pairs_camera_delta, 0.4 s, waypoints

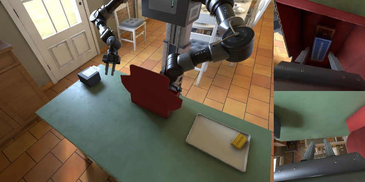R -180 -115 939, -13 99 -11, 98 11 -15, 30. L 128 36 877, -16 58 80, -55 62 -56, 63. Camera 1509, -6 -70 -71

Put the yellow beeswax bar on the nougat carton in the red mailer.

R: position x=+0 y=-1 z=+0 | L: position x=+48 y=-32 z=-72 rotation rx=-0.1 ry=+0.0 rz=+0.1 grip=-12
